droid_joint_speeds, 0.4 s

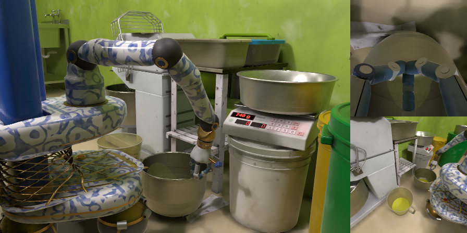R joints 71 82 36 91 -55 36 -156, 391 -263 214, 1 22 -97, -84 54 12, 2, tips 0 -10 143, 5 -2 139, -10 5 148. Torso joints 136. Camera -413 -1027 769, 64 72 -26, 75 -66 1

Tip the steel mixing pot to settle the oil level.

[0.03, 0.02, 0.03, -0.03, 0.03, 0.05, -0.07, 0.92, 0.000, 0.000, 0.000, 0.000, 0.000, 0.000, 0.000, 0.000, 0.000, -0.001]
